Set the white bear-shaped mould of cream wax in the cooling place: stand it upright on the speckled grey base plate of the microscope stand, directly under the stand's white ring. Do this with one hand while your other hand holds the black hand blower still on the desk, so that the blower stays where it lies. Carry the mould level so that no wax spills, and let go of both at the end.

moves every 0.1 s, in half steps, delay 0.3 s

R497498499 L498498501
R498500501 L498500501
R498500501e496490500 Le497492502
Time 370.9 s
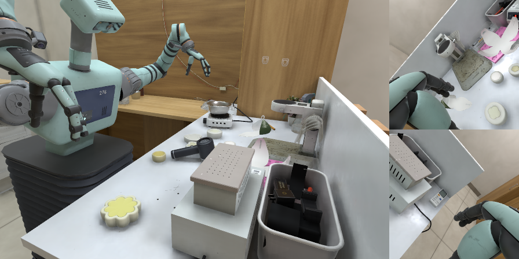C520 R445529328500600500591500459081t513490603i518589604m503590605e361517314 L502526508500600500409500541080t513510603i518411604m503410605e449527567

Re489480502 Le490482506
Re484472505 Le484476508
Re486470504 L496500500e484476508
Re486466504 Le485474507
Re486464504 L500496500e484470508
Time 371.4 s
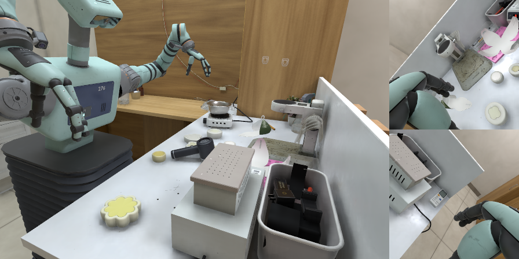C520 R446529328500600500591500459081t513490603i518589604m503590605e360515314 L502526508500600500409500541080t513510603i518411604m503410605e448525568

R496500500e491474504 Le487478506
R496496500e492482503 L497496499e491484504
Re498492501 L497496499e497492502
hold
hold
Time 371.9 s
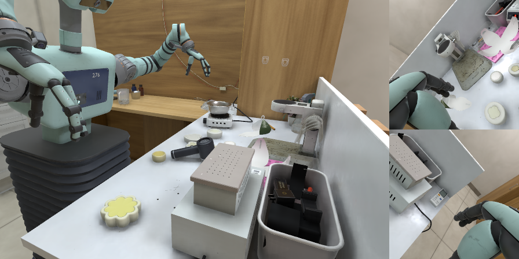C520 R445529328500600500591500459081t513490603i518589604m503590605e356506316 L502526508500600500409500541080t513510603i518411604m503410605e443518570

hold
hold
hold
R506500510499498498500t500504501i500496501m500495500 L502506499502506499500t500496501i500504501m500505500
R517506522499496498500t500507502i500495501m500497500e514478500 L506518494503512498500t500493502i500505501m500503500
R527512538499494498500t500501500i500499500e537500491 L508528490503518498500t500499500i500501500m500502500
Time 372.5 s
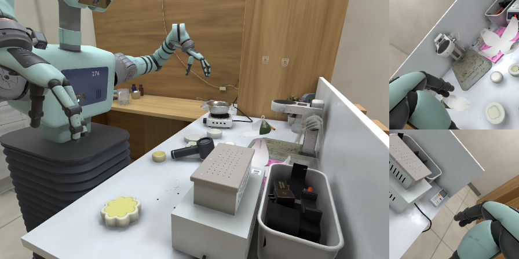C520 R445529328500600500591500459081t513490603i518589604m503590605e356506316 L502526508500600500409500541080t513510603i518411604m503410605e443517570

R537516550501490497500t500501500i500499500m500498500e561536480 L510538486504524495500t500499500i500501500m500502500
R548522564500484496500e586562478 L511546481506530494500e504514500
R555526574498482494500e597566485 L512550478506534494500e512532497
R554528580498480494500e599560496 L511550476505534492500
R552528581498478494500 L509550473503534491500
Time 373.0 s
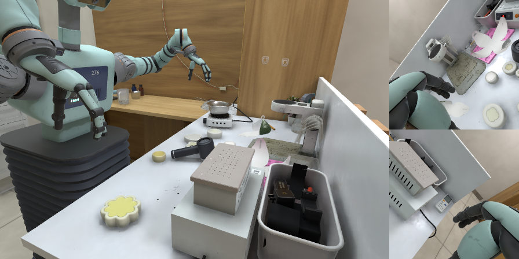C520 R453533338501600499594499465080t513493604i518585605m503586605e368510313 L504534505503600503417500555079t513507604i518415605m504414605e444521570

R550526582498474494500 L506548472504534488500
R549528583500474493500 L503546472503532486500
R546528582499474491500 L501544468503532486500
R544528583499472491500e575560532 L500542467503534486500
R544530583499470491500 L499540465503532486500
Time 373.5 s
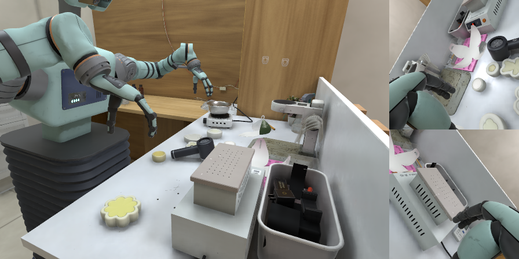C520 R468542360506600498599494486079t513494604i518585605m503585605e394524315 L508549498513599507439503579078t513506604i518415605m504415605e447530568

R544530583499472491500 L496540464500532486500
R541530583499472491500 L495538463500532486500
R540528584499470491500 L492534462502532484500
R538528585499470491500 L491534460501532483500
R538530585500472493500e547548558 L490532459498530482500
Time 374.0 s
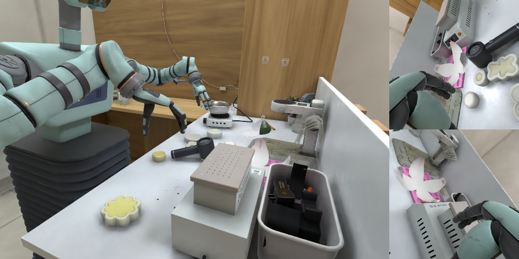C520 R482550383513599498598487512079t513494604i518585605m503585605e414538325 L509562488527596503467506594078t513506604i518415605m504415605e449541565

R536530586500474493500 L487530458498530482500
R536530586497476492500 L486528459500530481500e501550476
R535530584497476492500 L483526459500530481500e500550474
R534530585500476493500 L482524457497530481500
R532530584501480494500 L479522456497528481500
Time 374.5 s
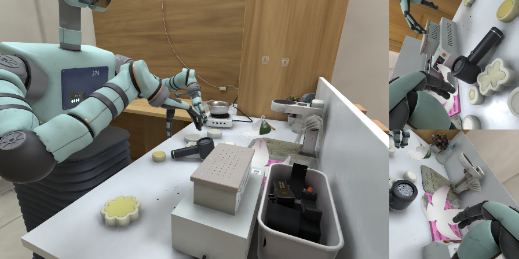C520 R492558405519598501592482536079t513494604i518585605m503585605e425546338 L508571478540591495494509599078t513506604i518415605m504415605e450550561

R531528582501482494500 L476520456497528481500
R527524571501486494500 L480516461498526482500
R522520557501490494500 L482512469497520485500
R516514540501494497500 L485508476497514488500
R508508523502496499500 L488504484497510492500
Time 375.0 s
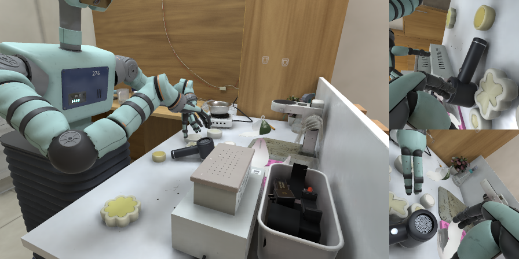C520 R502567432524597503580478556079t513494604i518585605m503585605e437552358 L503579465554581479526508596078t513506604i518415605m504415605e449563553

R504502509 L492500491
R500500500 L495498496500502500500
hold
hold
hold
